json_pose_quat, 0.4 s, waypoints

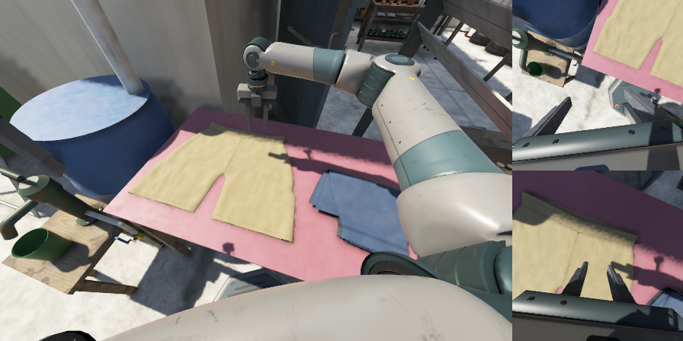R 676 -137 134, -1 0 -100, -30 -95 0, 47. L 410 391 315, 0 0 -100, 0 -100 0, 128. Base. Head -12 52. Camera 128 -14 576, 60 -13 -79, -21 -98 0
{"right": {"position": [0.676, -0.137, 0.134], "rotation": [0.001, 0.988, -0.152, -0.003], "gripper": 0.047}, "left": {"position": [0.410, 0.391, 0.315], "rotation": [0.001, 1.000, 0.000, -0.001], "gripper": 0.128}, "base": [0.000, 0.000, 0.000], "head": [-0.211, 0.908]}

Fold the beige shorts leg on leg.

{"right": {"position": [0.728, -0.260, 0.053], "rotation": [0.000, 0.967, -0.255, -0.002]}, "left": {"rotation": [0.000, 1.000, 0.000, 0.000]}}
